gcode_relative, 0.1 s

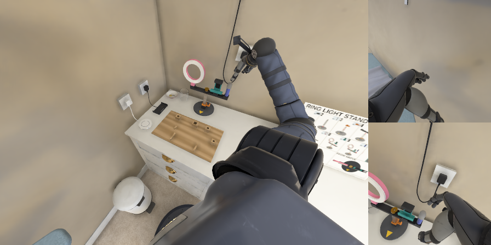R 393 -677 368, 34 3 -94, 31 -95 8, 70, tips 15 4 124, 24 89 125, 6 89 125, -10 40 66, -21 39 59. L 428 500 429, 76 -21 -61, -26 -96 0, 96, tips 15 12 123, 21 -106 124, 4 -106 125, -13 -107 122, -28 -104 102. Base. Head -42 49. Camera 108 -52 703, 48 -43 -76, -67 -74 0

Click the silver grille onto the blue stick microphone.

M2
